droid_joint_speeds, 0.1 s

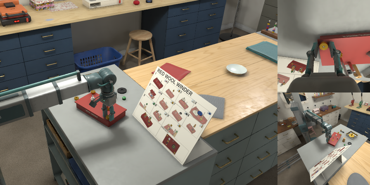R joints 74 94 107 107 0 -94 160, 236 -647 64, 0 0 -100, 81 58 0, 35. Torso joints 635. Base. Camera -911 -515 986, 80 -20 -56, -22 -98 4

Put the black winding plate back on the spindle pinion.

[-0.01, 0.16, 0.007, 0.007, 0.00, -0.16, 0.01, 0.27, 0.000, 0.000, 0.000, 0.00]
